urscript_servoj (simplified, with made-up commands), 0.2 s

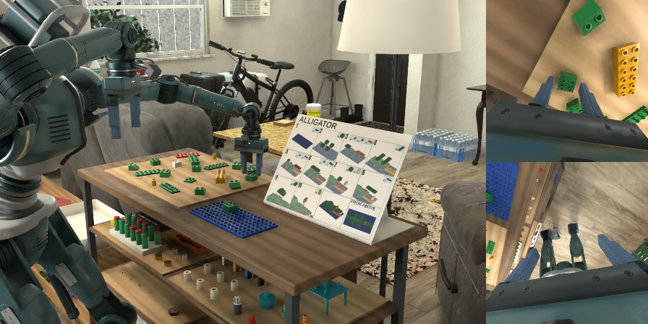R joints 124 39 -89 115 -56 98 -100, 331 -120 327, 0 0 -100, 0 -100 0, 110. L joints 88 58 -106 57 -81 75 -112, 517 512 41, -1 0 -100, -94 33 1, 47. Torso joints 385. Base. Camera 825 -1292 590, -18 95 -27, 98 18 -1
right: servoj([2.1600, 0.6762, -1.5503, 2.0153, -0.9837, 1.7138, -1.7538])
right: rq_move(0)
left: servoj([1.5340, 1.0102, -1.8574, 0.9916, -1.4081, 1.3050, -1.9478])
left: rq_move(147)
set_torso([0.385])
set_base([0.000, 0.000, 0.0000])

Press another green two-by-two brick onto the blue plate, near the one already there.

left: servoj([1.5114, 1.0017, -1.8565, 0.9794, -1.4046, 1.2840, -1.9525])
left: rq_move(168)
set_base([0.000, 0.000, 0.0002])
